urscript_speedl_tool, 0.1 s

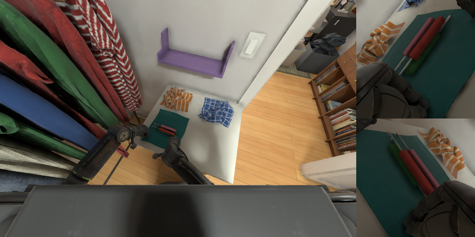R -23 660 228, 0 100 0, 4 0 100, 0, tips 12 39 103, 18 44 106, 3 39 104, -11 42 102, -24 44 92. L -181 660 293, 1 100 0, -67 1 -75, 0, tips 12 -36 104, 19 -42 105, 3 -42 105, -11 -42 102, -23 -44 92. Base. Head 0 57. Camera 1497, 1 84 54, 100 -2 0

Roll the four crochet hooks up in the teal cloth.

speedl(in_tool([-0.002, 0.000, -0.005, 0.00, 0.00, 0.00]), a=5) # right
rq_move(255) # right
set_thumb([-0.005, -0.068, 0.015]) # right
set_index([0.005, 0.053, 0.018]) # right
set_middle([-0.004, 0.052, 0.014]) # right
set_ring([0.000, 0.044, 0.010]) # right
set_little([-0.005, 0.043, 0.000]) # right
speedl(in_tool([0.002, 0.002, -0.008, 0.00, 0.00, 0.00]), a=5) # left
rq_move(255) # left
set_thumb([-0.002, 0.046, 0.005]) # left
set_index([0.013, -0.032, 0.008]) # left
set_middle([0.002, -0.037, -0.001]) # left
set_ring([0.000, -0.041, 0.004]) # left
set_little([-0.006, -0.044, 0.005]) # left
set_base([0.000, 0.000, 0.00])
set_head([0.00, 0.00])
